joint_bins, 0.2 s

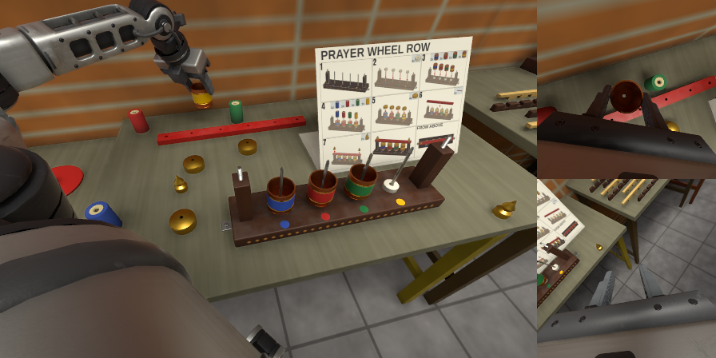R joints 89 93 -62 130 -95 71 32, 413 -339 1017, 70 10 -71, 15 -99 0, 43. L joints 79 87 -77 86 -102 65 23, 472 578 880, 47 18 -87, 35 -93 0, 51. Torso joints 297. Base. Head 38 47. Camera 103 50 1170, 54 43 -73, 62 -78 0

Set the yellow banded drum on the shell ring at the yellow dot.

128 128 128 128 128 128 128 101 133 123 137 153 117 149 156 111 128 128 128 128 128 128
